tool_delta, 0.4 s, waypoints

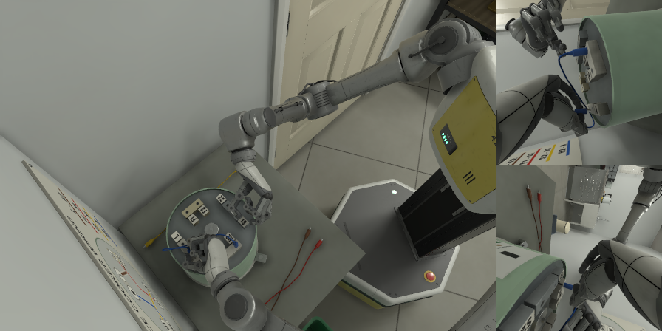R -28 876 280, -41 45 -79, 89 -1 -46, 13, tips 16 30 122, 18 71 124, 7 47 80, -11 44 71. L -170 884 204, -84 50 20, -19 7 -98, 0, tips 18 -40 121, 22 -61 123, 7 -49 68, -11 -47 61. Base. Camera 1820, -2 90 45, 100 2 0

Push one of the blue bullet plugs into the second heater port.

R500500500500500500501t500500500i500500501m500500500r500500500 L505501504500500501500t501484494i500516491m500500500r500500499 B500500500
